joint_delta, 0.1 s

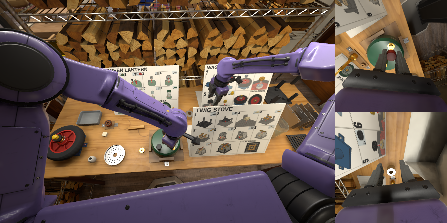R joints 134 40 21 99 -40 -63 -53, 515 -320 172, 0 0 -100, -99 -14 0, 46. L joints 129 -10 53 113 -44 -48 153, 309 -63 143, 0 0 -100, -73 68 0, 26. Torso joints 831. Base. Camera 119 -12 714, 54 -8 -84, -15 -99 0

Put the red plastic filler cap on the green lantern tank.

R501501500501499500500500 L494485489495490521508475 B500500500
